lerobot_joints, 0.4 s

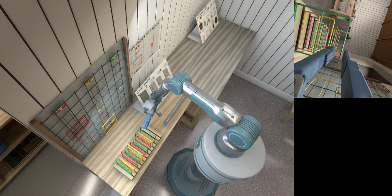R joints 12 87 75 -115 -92 108, 526 128 215, -23 97 -9, 1 10 100, 24. Torso joints 419. Base. Camera 254 536 1467, 27 -42 -87, -82 -57 2
{"j1.pos": 11.5, "j2.pos": 87.3, "j3.pos": 74.7, "j4.pos": -115.3, "j5.pos": -92.2, "j6.pos": 107.7, "grip.pos": 27, "t1.pos": 419.2, "forward.pos": 0.0, "left.pos": 0.0, "turn_left.pos": 0.0}

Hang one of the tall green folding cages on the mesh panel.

{"j1.pos": 10.0, "j2.pos": 87.9, "j3.pos": 74.5, "j4.pos": -113.7, "j5.pos": -91.6, "j6.pos": 107.5, "grip.pos": 0, "t1.pos": 419.2, "forward.pos": 0.0, "left.pos": 0.0, "turn_left.pos": 0.0}
